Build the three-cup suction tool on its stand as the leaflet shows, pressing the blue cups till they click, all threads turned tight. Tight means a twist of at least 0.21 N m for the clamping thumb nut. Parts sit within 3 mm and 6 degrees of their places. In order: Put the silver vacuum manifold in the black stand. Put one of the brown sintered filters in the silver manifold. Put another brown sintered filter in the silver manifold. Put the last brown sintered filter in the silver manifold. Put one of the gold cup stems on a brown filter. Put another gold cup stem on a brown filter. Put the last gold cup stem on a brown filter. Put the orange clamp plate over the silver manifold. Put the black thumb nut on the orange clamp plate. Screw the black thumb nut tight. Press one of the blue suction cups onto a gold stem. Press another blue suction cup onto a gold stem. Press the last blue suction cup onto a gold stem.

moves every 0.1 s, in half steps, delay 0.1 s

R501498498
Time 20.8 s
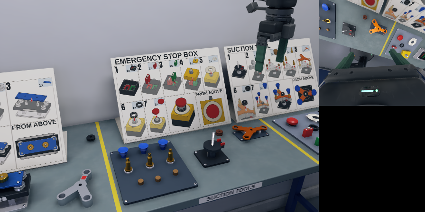C527 R580568443500600500574500567110e589474357

B503504500
R499500497 B510514500
R495500497 B519527500
B526538500
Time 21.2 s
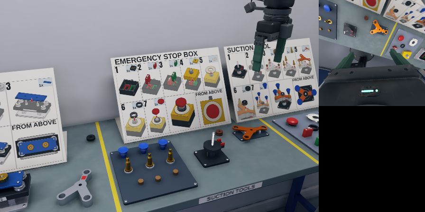C527 R576568442500600500574500567110e586474357

B529543500
B528541500
B524534499
B516523499
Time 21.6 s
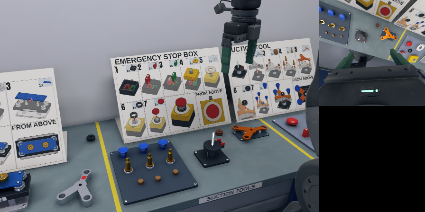C527 R553568439500600500574500567110e565474354

B507510500
hold
hold
hold
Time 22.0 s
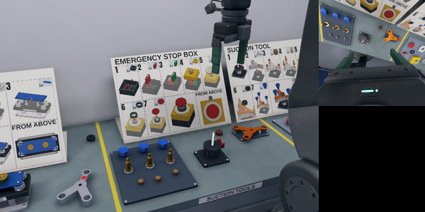C527 R549568439500600500574500567110e558474353

hold
hold
hold
hold
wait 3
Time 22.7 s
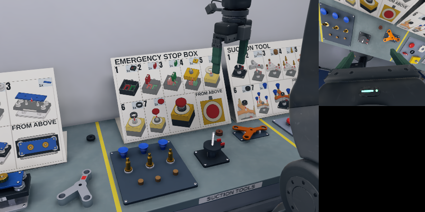C527 R549568439500600500574500567110e558474354

hold
hold
R500498496
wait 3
R482506491500504500460
R462516483500508500460
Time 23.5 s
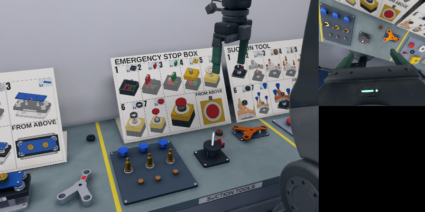C527 R549568438500600500574500567110e558474353

R438526476500514500460
R421532470500518500500
R412536465500520500471
R410538462500520500500
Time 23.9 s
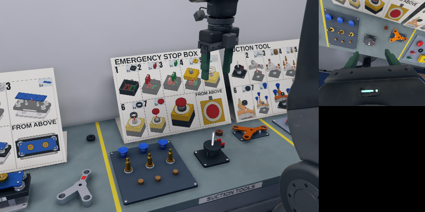C527 R537573434500600500581500559070e555474353

R409538463502520501500
R411538464501520503500
R411538464499520502500
R411538464499520502500
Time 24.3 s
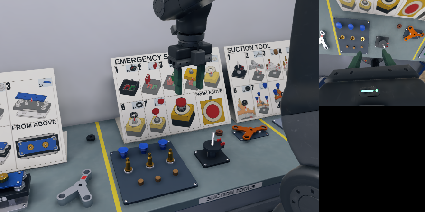C527 R517581426501600500589499546060e548475353

R409538463501522503500
R411538464499522502500
R411538464500520500500
R411538464502520501500
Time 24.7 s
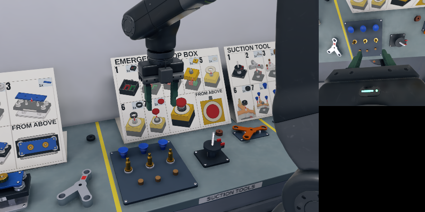C527 R498590418501600500595500531060e538478355

R411538464501520503500
R411536464499520502500
R411536464499520502500
R411538464499520502500
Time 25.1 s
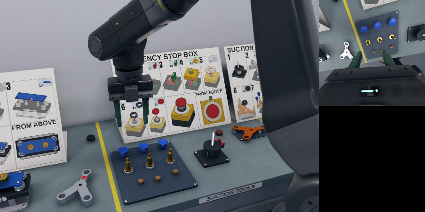C527 R478598410501600500599499517060e526482356

R412538465499520502500
R412538465501520503500
R414542466502520501500
R422548468500518500500
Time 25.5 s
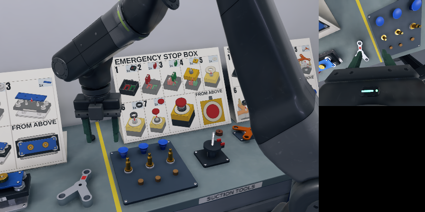C527 R458607403500600500600500501060e512489356

R445562477499512502500
R469572487499508502500
R489564495
R498546499
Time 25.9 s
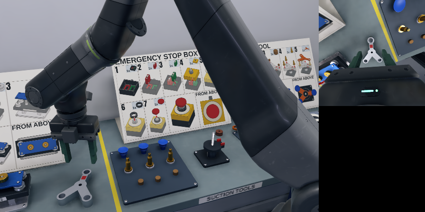C527 R445620397501600500600499491060e499498356

R504522500
hold
hold
hold
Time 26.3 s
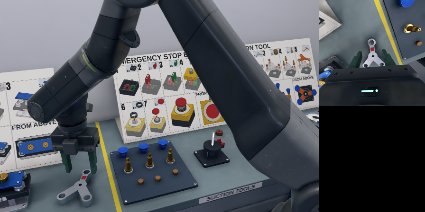C527 R445627397501600500600499491060e496501358

hold
hold
hold
R504498502
hold
hold
R503498499
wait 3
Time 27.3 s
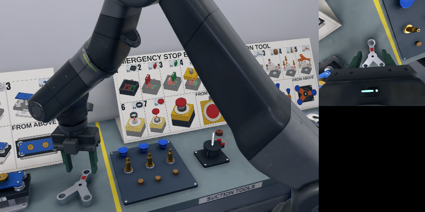C527 R445627397500600500600500491060e496501358

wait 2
R503516499500500500476
R503534499
R502542501
R502536501
R503520499
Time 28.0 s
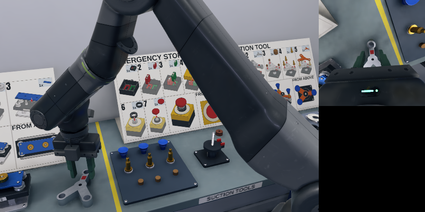C527 R445633397501600500600499491036e493505359

R503504499
hold
hold
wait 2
R503498499502500501464
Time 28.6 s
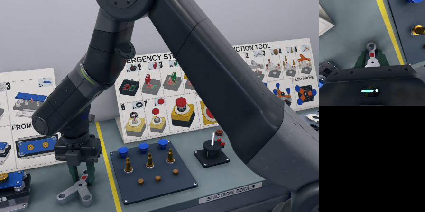C527 R445636397501600500600499491036e492506360

hold
hold
hold
hold
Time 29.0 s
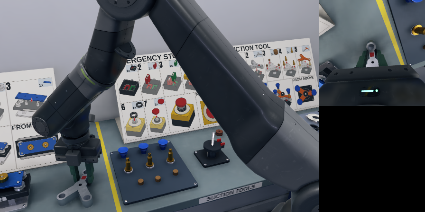C527 R445636397500600501600500491030e492506359

hold
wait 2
R502478501
R502452501
R503422499
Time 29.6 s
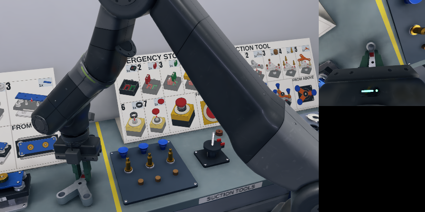C527 R445633398500600501600500491015e493505359

R505404498
R513410502497504501500
R524432505497508501500
R551460510500516500500
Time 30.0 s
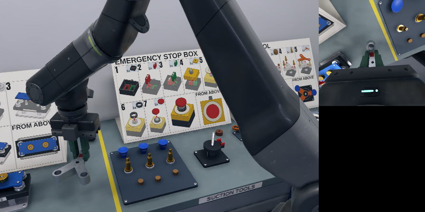C527 R447615398500600500599500489015e502496356

R580478515500526500500
R598488520500532500500
R606490521500536500500
R608492520498536499500
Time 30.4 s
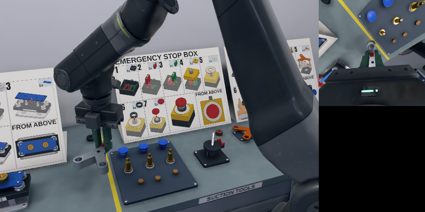C527 R464611402500600501595501469015e512489356

R608492520498536499500
R606492520500536500500
R606492520501536498500
R608490520501536498500
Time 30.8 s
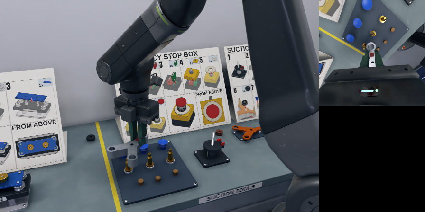C527 R487609406500600500583500445015e525483357

R606490520500536500500
R606492520500538500500
R606492520500536500500
R608492520500536500500
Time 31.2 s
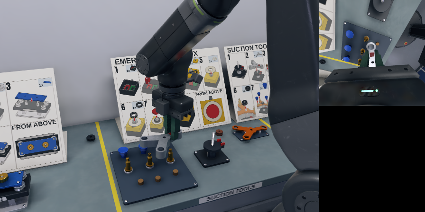C527 R510608411500600500565500424015e536479358

R606490520501536498500
R604492520499536497500
R598492520498534499500
R577494516500526500500
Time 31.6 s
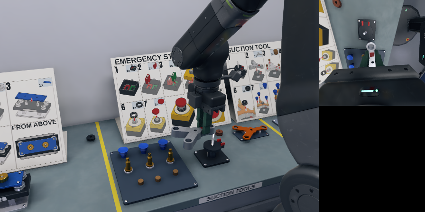C527 R530607416500600500545500411015e546477359

R551494510501516498500
R525496504501508498500
hold
hold
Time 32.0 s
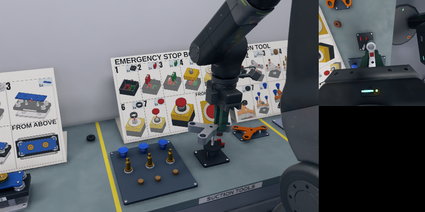C527 R542606418500600500532500405015e551476360

hold
hold
hold
R498498499
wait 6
R508502515
R517504533
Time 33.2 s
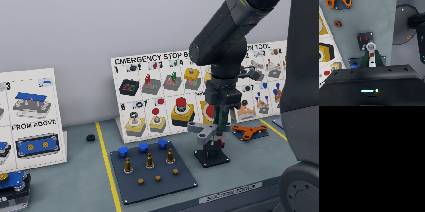C527 R542606419501600500532500405015e551476360

R522508542
R519510538
R513514524
R506516510
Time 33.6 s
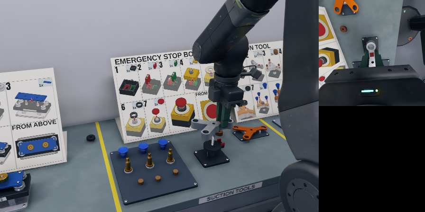C527 R546608427500600500532500405015e551479367

R503516499
R499518497
R499526497
R499536497
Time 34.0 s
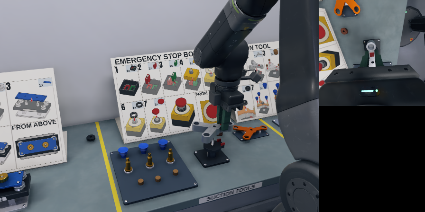C527 R546612428501600500532500405015e550481371

R501538498
R501534498
R501524498
R499516497
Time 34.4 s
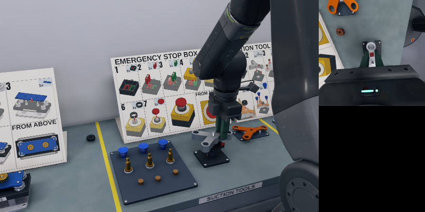C527 R546621428501600500532500405015e547484377

R500508496
hold
hold
hold
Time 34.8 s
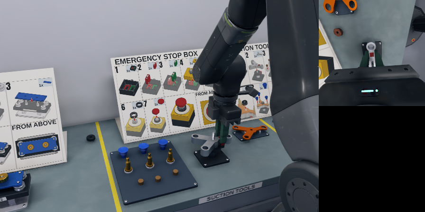C527 R546623428500600500532500405015e547485379

R501500498500500500510
hold
hold
hold
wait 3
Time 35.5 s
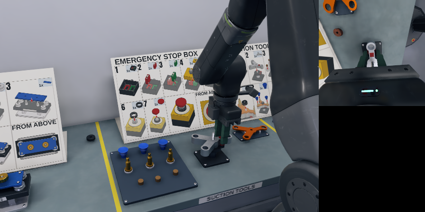C527 R546623428501600500532500405025e547486380

hold
R499478497500500500509
R499458497
R494448495500494500500
R487448491500484500500
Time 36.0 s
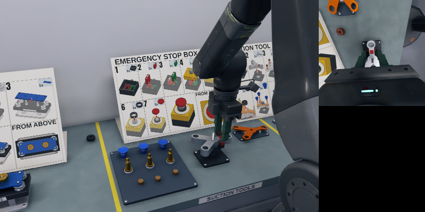C527 R546618428500600500532500405034e548483376

R473464482500466500500
R460484473500450500500
R446498464500436500500
R439504461499426502500
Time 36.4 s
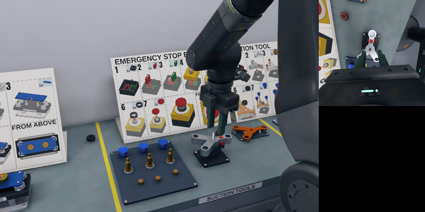C527 R539612424501600500558500419034e548480368

R436512459499420502500
R436522459500420500500
R435532456500420500500
R436540457499422502500
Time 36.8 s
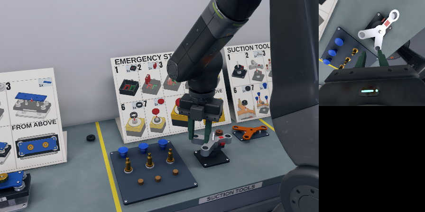C527 R525615415501600500594500466034e541480365

R440546459499424502500
R442546464499430502500
R454538471500444500500
R470528479500462500500
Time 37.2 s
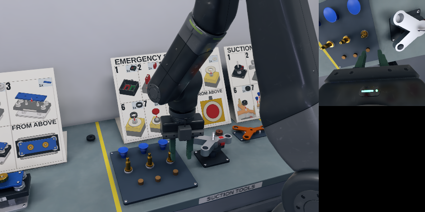C527 R512625406500600500598500520034e530484366

R487514489499482502500
hold
hold
hold
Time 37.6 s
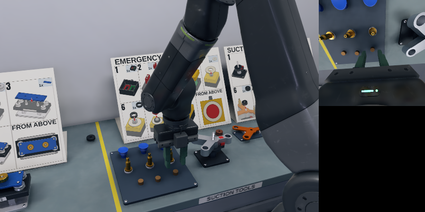C527 R510628405500600500595500532034e525486367

R501498498
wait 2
R503514499500500500495
R504528500
R503532499
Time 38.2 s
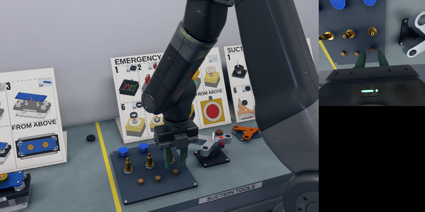C527 R510630404500600500595500531034e525487367

R503526499
R501516498
hold
hold
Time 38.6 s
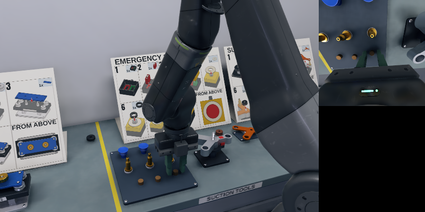C527 R510635405500600500595500531029e521490371

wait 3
R503500499500500500471
hold
hold
R501498498
hold
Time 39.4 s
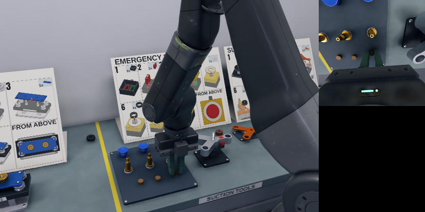C527 R510635405500600500595500531014e521490372

hold
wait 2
R503480499
R507460504
R523442512
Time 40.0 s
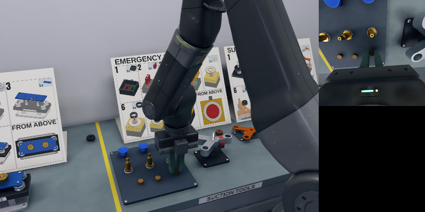C527 R510633405500600500595500531014e522489371

R540434522
R556432530
R564438537
R572448540
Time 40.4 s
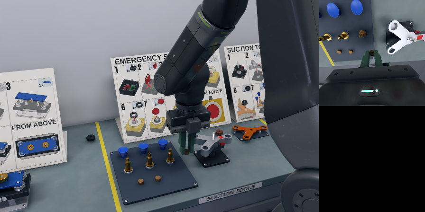C527 R520618410499600499595501531014e535482365

R577458543
R581470547
R583482548
R581492547
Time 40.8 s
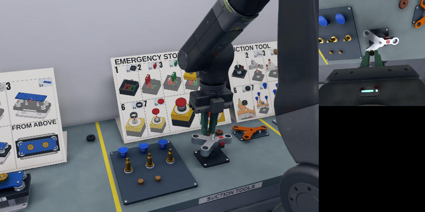C527 R536610420499600499595501531014e546479364

R576500545
R559506534
R538506521
R518502509
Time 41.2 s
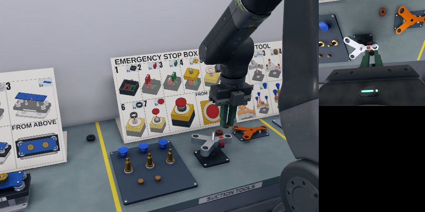C527 R551610429499600499595501531014e552480370

R506500501
hold
hold
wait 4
R499518497
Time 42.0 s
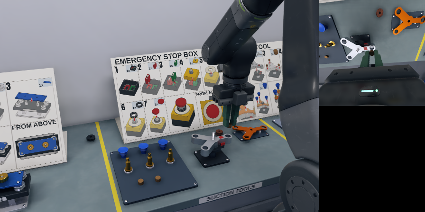C527 R552611430500600500595500531014e553480371

R500534496
R499536497
R501528498
R501522498
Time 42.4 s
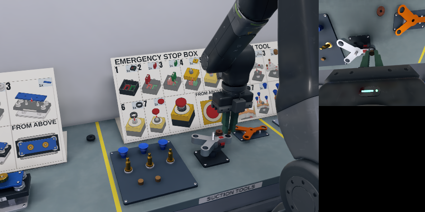C527 R552617430500600499595500531014e551483376

R501516498502500501500
R499508497
hold
hold
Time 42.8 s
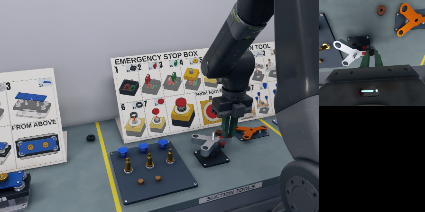C527 R552620430500600500595500531014e551484379

hold
R501498498500500500510
hold
hold
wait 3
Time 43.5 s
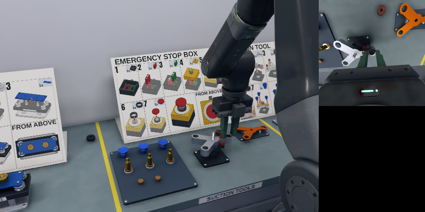C527 R552620430500600500595500531024e551484378

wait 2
R497480496500500500510
R492460494
R479458485
R464468478
